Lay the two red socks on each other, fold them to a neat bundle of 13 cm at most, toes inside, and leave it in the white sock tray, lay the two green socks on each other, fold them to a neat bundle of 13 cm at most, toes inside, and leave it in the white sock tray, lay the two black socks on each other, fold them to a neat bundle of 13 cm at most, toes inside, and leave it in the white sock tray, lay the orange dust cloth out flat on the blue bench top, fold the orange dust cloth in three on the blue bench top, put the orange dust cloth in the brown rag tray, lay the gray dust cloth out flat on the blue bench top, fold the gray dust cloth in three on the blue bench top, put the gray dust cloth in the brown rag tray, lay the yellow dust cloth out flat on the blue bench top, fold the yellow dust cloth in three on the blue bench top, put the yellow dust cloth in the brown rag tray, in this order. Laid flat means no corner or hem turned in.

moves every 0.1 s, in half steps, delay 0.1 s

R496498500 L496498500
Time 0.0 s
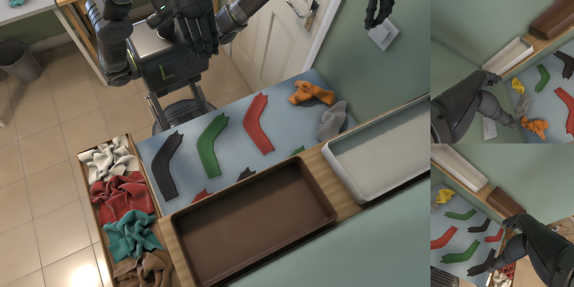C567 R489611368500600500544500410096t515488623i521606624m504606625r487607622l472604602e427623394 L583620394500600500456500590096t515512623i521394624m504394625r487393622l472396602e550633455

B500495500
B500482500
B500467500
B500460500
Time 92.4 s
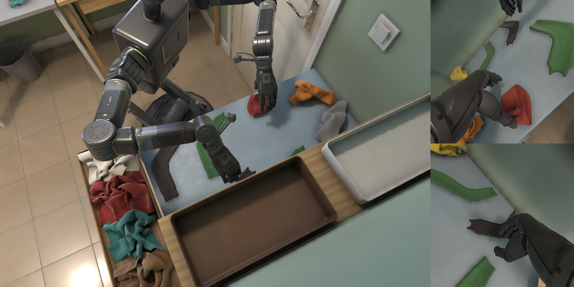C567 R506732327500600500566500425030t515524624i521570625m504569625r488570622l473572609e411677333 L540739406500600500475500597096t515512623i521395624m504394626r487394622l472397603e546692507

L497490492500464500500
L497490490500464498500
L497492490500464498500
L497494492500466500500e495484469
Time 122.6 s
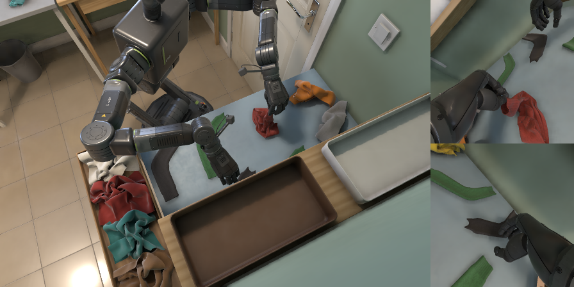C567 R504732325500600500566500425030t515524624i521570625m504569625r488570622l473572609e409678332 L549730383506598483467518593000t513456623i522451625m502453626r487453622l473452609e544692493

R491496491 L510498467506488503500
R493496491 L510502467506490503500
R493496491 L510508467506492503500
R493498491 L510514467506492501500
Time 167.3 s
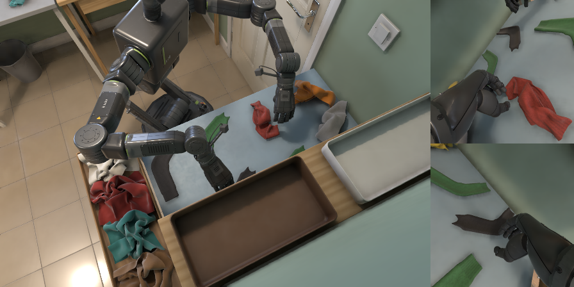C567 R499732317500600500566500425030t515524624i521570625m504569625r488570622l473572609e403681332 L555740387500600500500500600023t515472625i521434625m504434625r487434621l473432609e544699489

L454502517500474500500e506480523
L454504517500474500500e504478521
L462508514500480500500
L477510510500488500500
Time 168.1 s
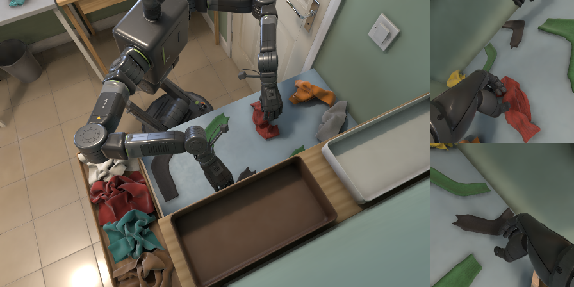C567 R499732317500600500566500425030t515524624i521570625m504569625r488570622l473572609e403681332 L544744391500600500480500598024t515473625i521434625m504433625r487433621l472431609e545696493

L496520504
L498518504
L500514504
L500506502
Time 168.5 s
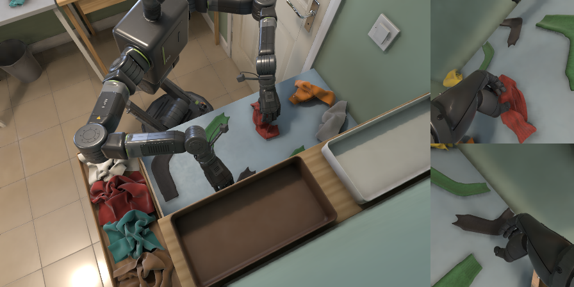C567 R499732317500600500566500425030t515524624i521570625m504569625r488570622l473572609e403681332 L543749391500600500480500598024t515473625i521434625m504433625r487433621l472431609e545699494

hold
hold
hold
Lt500494500i500505500m500505500r500504500l500505500
hold
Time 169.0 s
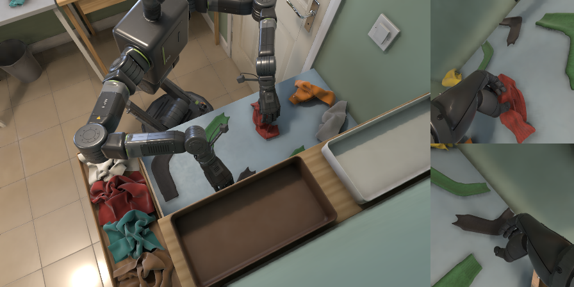C567 R499732317500600500566500425030t515524624i521570625m504569625r488570622l473572609e403681332 L543749391500600500480500598024t515473625i521434625m504433625r487433621l472431609e545699493

Li500505500m500505500r500504500l500505500
Lt500495500i500506500m500505500r500504500l500505500
Lt500495500i500505500m500505500r500504500l500505500
Lt500495500i500506500m500506500r500504500l500506500
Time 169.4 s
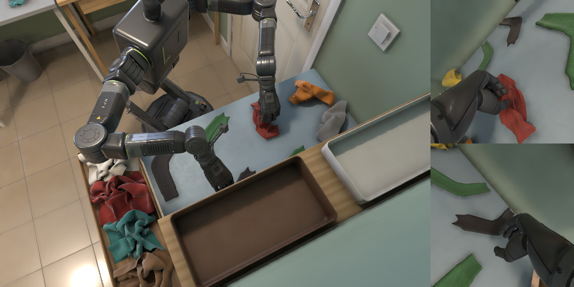C567 R499732317500600500566500425030t515524624i521570625m504569625r488570622l473572609e403681332 L543749391500600500481500598008t515465625i521442626m504441626r487440621l472439609e545699493

Lt500495500i500506500m500506500r500505500l500506500
Lt500495500i500506500m500506500r500505500l500506500
Lt500494499i500507499m500506499r500505500l500506500
Lt500493499i500507498m500506499r500505500l500506500
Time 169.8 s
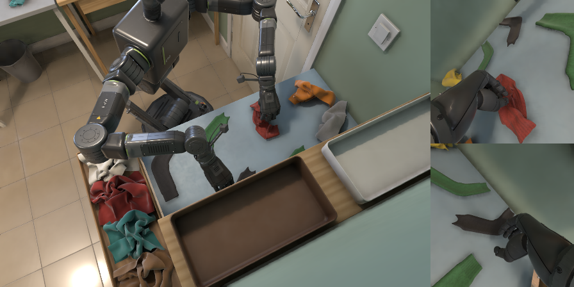C567 R499732317500600500566500425030t515524624i521570625m504569625r488570622l473572609e403681332 L543749391500600500481500598000t515461625i521447626m504447626r487445621l472446609e545699493

Lt500493499m500506499r500505500
Lt501492497m500502499r500506500
Lt502480492i498512496m501505497
Lt504469486i498517493m501508495
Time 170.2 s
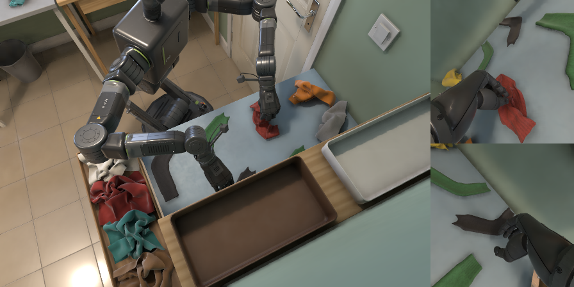C567 R499732317500600500566500425030t515524624i521570625m504569625r488570622l473572609e403681332 L543749391500600500481500598000t514461625i521449626m504450626r487452622l472451609e545699493

Lt504467484i498519492
hold
hold
hold
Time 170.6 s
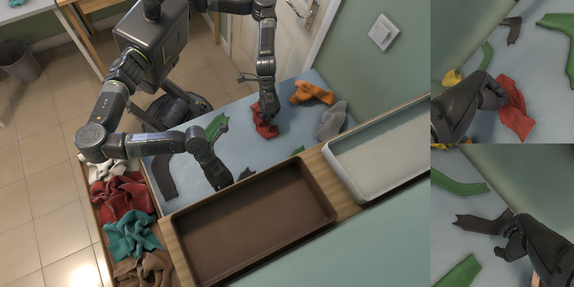C567 R499732317500600500566500425030t515524624i521570625m504569625r488570622l473572609e403681332 L543749391500600500481500598000t513460625i520449626m504450626r487453621l472451609e545699493

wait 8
L500494500
L500492498
L503488494
L503490490
L503492488
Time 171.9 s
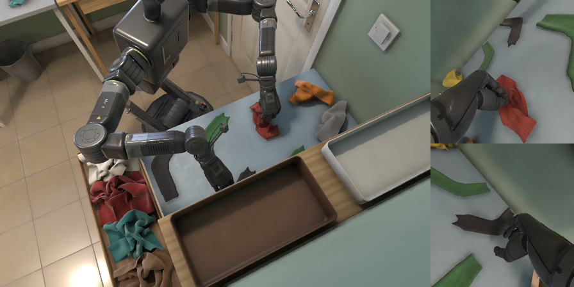C567 R499732317500600500566500425030t515524624i521570625m504569625r488570622l473572609e403681332 L544748390500600500481500598000t513460625i520449626m504450626r487453621l472451609e544698493

L505496487
L505498488
L505500488
L505498492
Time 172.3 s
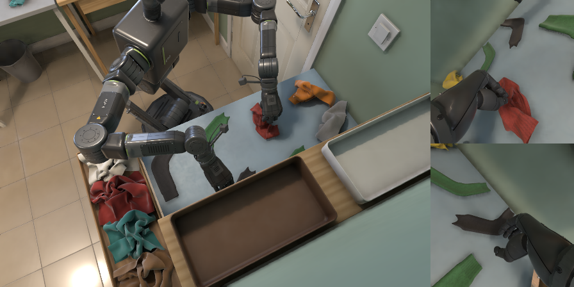C567 R499732317500600500566500425030t515524624i521570625m504569625r488570622l473572609e403681332 L545748386500600500481500598000t513460625i520449626m504450626r487453621l472451609e544699489

L503498494
hold
hold
L500498502
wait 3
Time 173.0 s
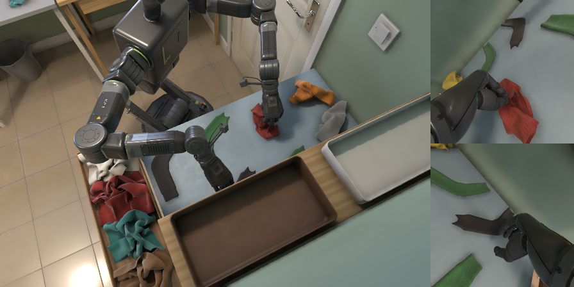C567 R499732317500600500566500425030t515524624i521570625m504569625r488570622l473572609e403681332 L546748385500600500481500598000t513460625i520449626m504450626r487453621l472451609e543699488

L500498500
L500500498
hold
L500500500
L502498500
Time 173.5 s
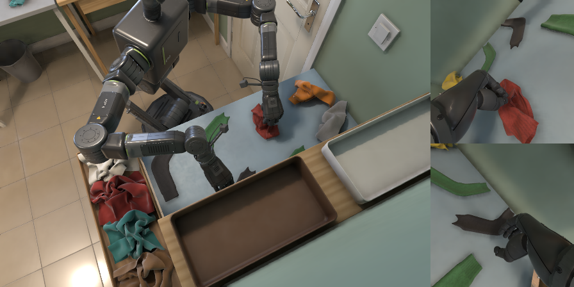C567 R499732317500600500566500425030t515524624i521570625m504569625r488570622l473572609e403681332 L546748385500600500481500598000t513460625i520449626m504450626r487453621l472451609e543699487

hold
hold
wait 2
Lt505472487i499515493m501506496r500498500l500498500
Lt503489494i501502498m500497498r500492501l499492501
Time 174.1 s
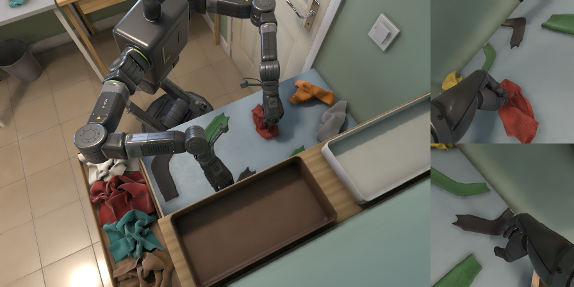C567 R499732317500600500566500425030t515524624i521570625m504569625r488570622l473572609e403681332 L546748384500600500481500598000t513460625i520449626m504450626r487453621l472451609e543699487

Lt501507499i499489500m500487500r500483502l499485501
Lt500514500i497485500m500487500r500488500l500484500
Lt501517502i498484500m500488501r501493499l501490499
Lt501510501i499492500m500495500r501495499l501495499
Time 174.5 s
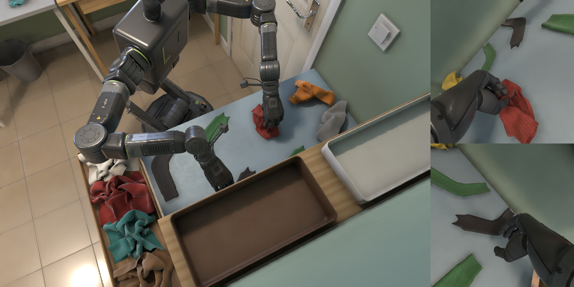C567 R499732317500600500566500425030t515524624i521570625m504569625r488570622l473572609e403681332 L546748384500600500481500598018t515469624i522437625m504436625r487438622l472434610e543699487

Lt500503500r500496500
Li499501500
Lt500499500i500501500
hold
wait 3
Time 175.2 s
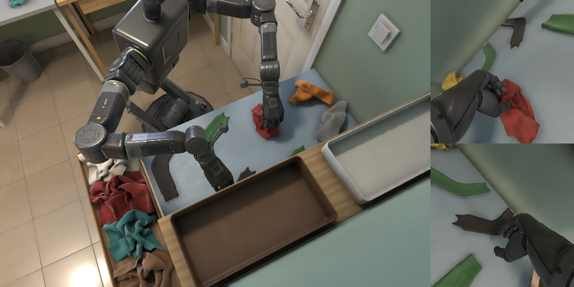C567 R499732317500600500566500425030t515524624i521570625m504569625r488570622l473572609e403681332 L546748384500600500481500598022t515472624i521434625m504434625r487435622l472433609e543699487

L500488502
L500478502500502500500
L502468500500504500500
L504468500500508500500e499482494
L510476497500512500500
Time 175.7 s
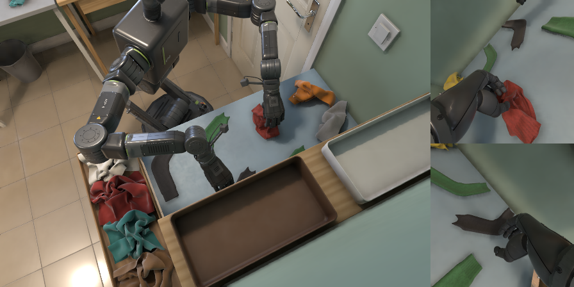C567 R499732317500600500566500425030t515524624i521570625m504569625r488570622l473572609e403681332 L546744384500600500482500598022t515472624i521434625m504434625r487435622l472433609e543697487

L517488494500516500500
L530498487500522500500
L536506482500524500500
L528510485500518500500
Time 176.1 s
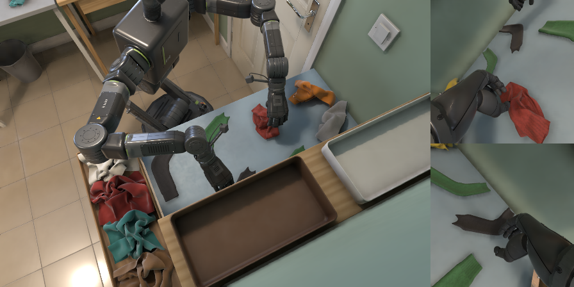C567 R499732317500600500566500425030t515524624i521570625m504569625r488570622l473572609e403681332 L550742382500600500492500600022t515472624i521434625m504434625r487435622l472433609e542697484

L515510494498510500500
L504512500
L502518502
L500522502
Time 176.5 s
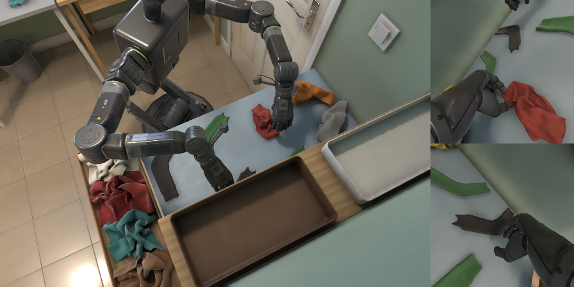C567 R499732317500600500566500425030t515524624i521570625m504569625r488570622l473572609e403681332 L554745380500600500501500600022t515472624i521434625m504434625r487435622l472433609e541701481

L500526502
L498528502
L498526502
L498520502
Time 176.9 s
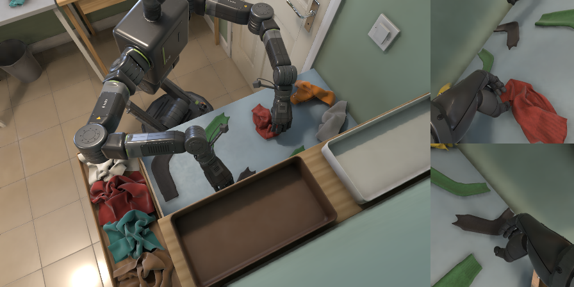C567 R499732317500600500566500425030t515524624i521570625m504569625r488570622l473572609e403681332 L554750380500600500501500600022t515472624i521434625m504434625r487435622l472433609e541704481

L500516504
hold
L500502502
hold
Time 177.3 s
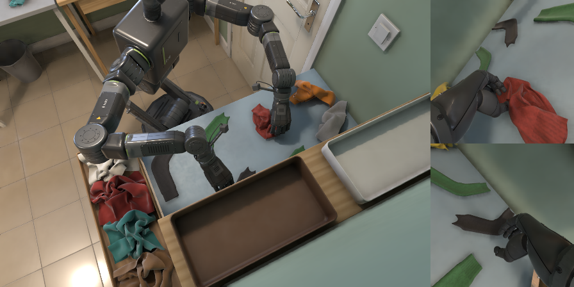C567 R499732317500600500566500425030t515524624i521570625m504569625r488570622l473572609e403681332 L554754380500600500501500600022t515472624i521434625m504434625r487435622l472433609e541706481

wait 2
Lt500495500i500505500m500505500r500506500l500506500
hold
Li500505500r500506500l501506500
Lt500496500i500505500m500505500r500506500l501506500
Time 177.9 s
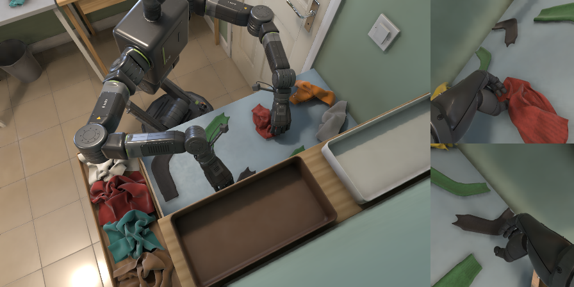C567 R499732317500600500566500425030t515524624i521570625m504569625r488570622l473572609e403681332 L554754380500600500501500600014t515468624i521439625m504438625r487440622l472438609e541706480

Lt500496500i500505500m500505500r500506500l500506500
Lt500496500i500505500m500505500r500506500l500506500
Lt500496500i500505500m500505500r500506500l500506500
Lt500496500i500505500m500505500r500506500l500506500
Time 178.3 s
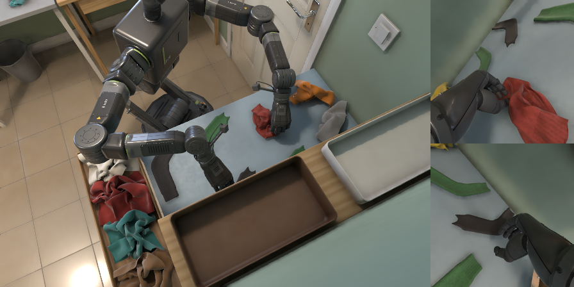C567 R499732317500600500566500425030t515524624i521570625m504569625r488570622l473572609e403681332 L554754380500600500501500600003t515463624i521445626m504444625r487447622l472445610e541706480

Lt500496500i500506500m500505500r500506499l500506500
Lt500495500i500506499m500505500
Lt500495500i500506499m500505500
Lt500494500m500505500
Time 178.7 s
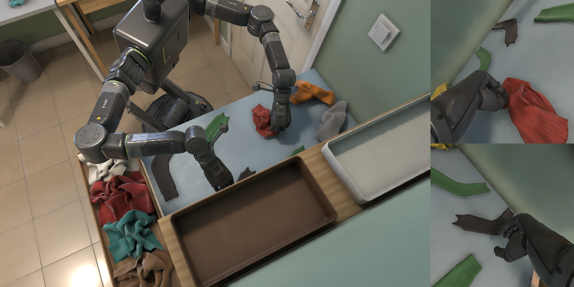C567 R499732317500600500566500425030t515524624i521570625m504569625r488570622l473572609e403681332 L554754380500600500501500600000t515460625i521450626m504450626r487453621l472451610e541706480

Lt500493500
Lt501492498i499504499m500503499
Lt503479492i498510496m501506497
Lt504467486i498516493m501509495
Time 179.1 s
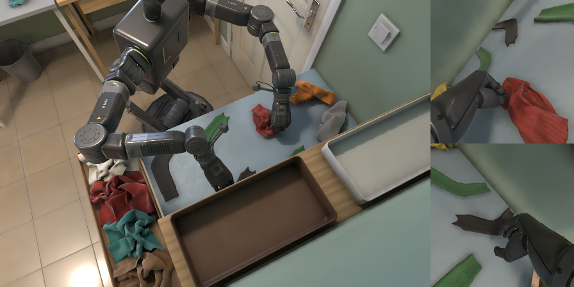C567 R499732317500600500566500425030t515524624i521570625m504569625r488570622l473572609e403681332 L554754380500600500501500600000t514457625i521451625m504452626r487453621l472451610e541706480

Lt505466484i498518491
hold
hold
L500498500
L498496498
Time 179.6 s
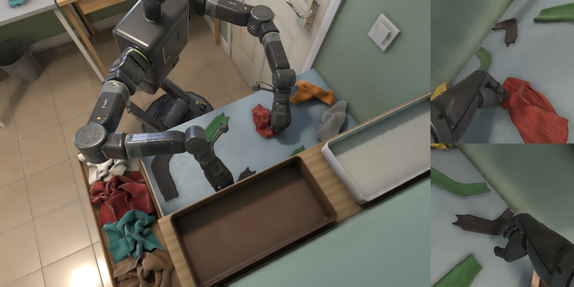C567 R499732317500600500566500425030t515524624i521570625m504569625r488570622l473572609e403681332 L554754380500600500501500600000t512453624i521451625m502452626r487453621l472451610e540706480

L498496498
hold
L500498500
L500498502
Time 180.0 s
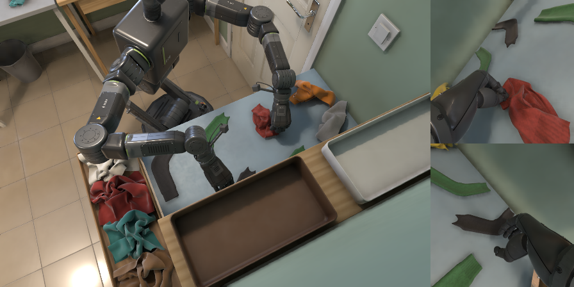C567 R499732317500600500566500425030t515524624i521570625m504569625r488570622l473572609e403681332 L554754379500600500501500600000t512453624i521451625m502452626r487453621l472451610e540706480

hold
hold
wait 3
L500490502498500500500
L498484504496500500500
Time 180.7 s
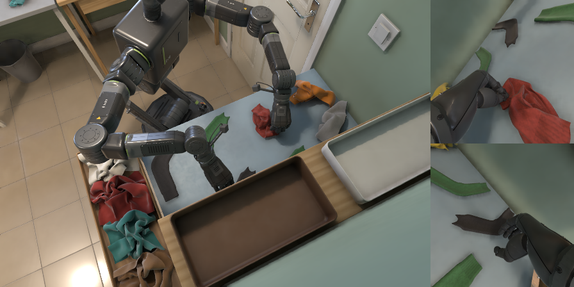C567 R499732317500600500566500425030t515524624i521570625m504569625r488570622l473572609e403681332 L554754379500600500501500600000t512453624i521451625m502452626r487453621l472451610e540706480

L496474504492498499500e507488513
L496470504490496499500e508486519
L494468503488494501500e508488521
L493468505488494501500
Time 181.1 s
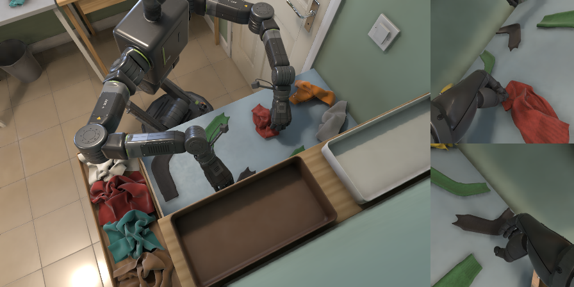C567 R499732317500600500566500425030t515524624i521570625m504569625r488570622l473572609e403681332 L553749379501600494499506600000t512453624i522451625m502452626r487453621l472451610e541704482

L493468507488494501500t503503500i499498500m502498499r500496500l500497500
L493468509490494499500t503504500l500496500
L491470511490494499500
L489470511490494499500t503488495i499508497m501503498
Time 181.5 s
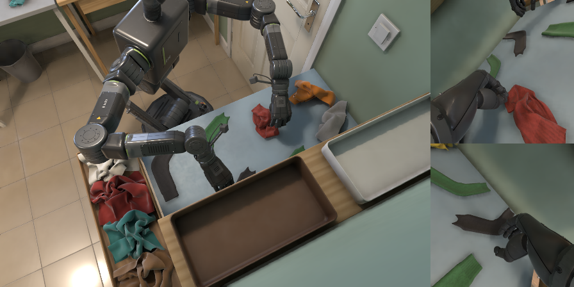C567 R499732317500600500566500425030t515524624i521570625m504569625r488570622l473572609e403681332 L552743380501599486494514599000t514457624i521448626m504450625r487449621l472448609e543702488

L487472513490494501500t503483493i499510496m500504497
L489474513492494499500t502490497i500506498m500502499
L489480511494494499500t502497499i500502499m500501500
L493484509496496500500t502498499
